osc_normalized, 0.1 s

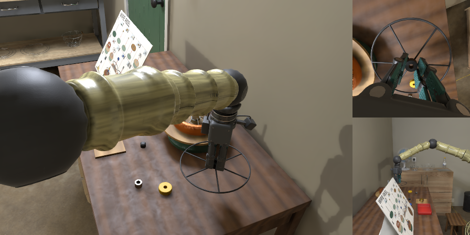R 877 -503 114, 0 0 -100, -86 -51 0, 27. Camera 360 -819 697, 59 54 -60, 70 -72 4

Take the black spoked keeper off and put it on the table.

[-0.006, -0.014, -0.135, 0.000, 0.000, 0.000, 0.67]
